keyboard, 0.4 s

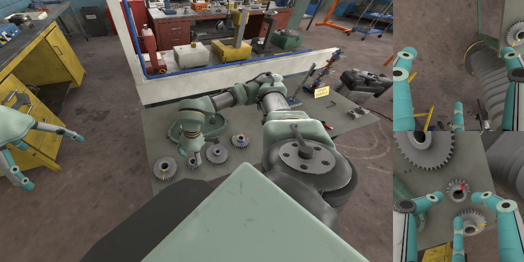R -14 525 310, 0 100 -1, -59 0 -81, 53, tips 0 -37 147, 29 17 147, -29 17 147. L -400 329 195, 0 100 0, 75 0 66, 142, tips 0 82 147, 71 -41 147, -71 -41 147. Base. Head -41 50. Camera 609, 0 76 65, 100 0 0

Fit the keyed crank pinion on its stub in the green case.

R> f1 x29 thumb 0 12 -4 index -16 -9 -6 middle 16 -9 -6
